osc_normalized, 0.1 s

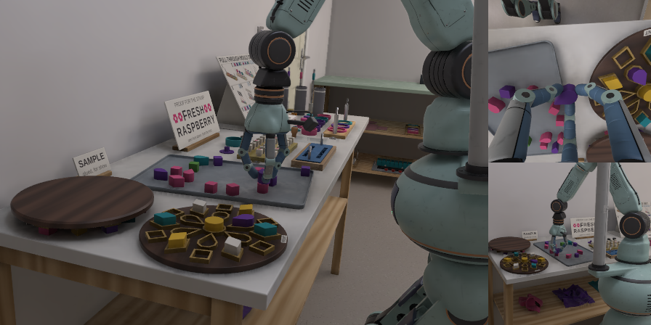R 305 250 79, 0 -1 -100, 43 90 -1, 23, tips 0 -20 146, 16 9 146, -17 10 146. Base. Camera -58 1112 365, 41 -87 -27, -89 -44 5

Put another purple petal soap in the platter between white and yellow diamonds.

[0.000, 0.157, -0.002, 0.000, 0.002, -0.040, 0.89, 0.000, 0.000, 0.000, 0.000, 0.000, 0.000, 0.000, 0.000, 0.000, 0.000, 0.000, 0.000]
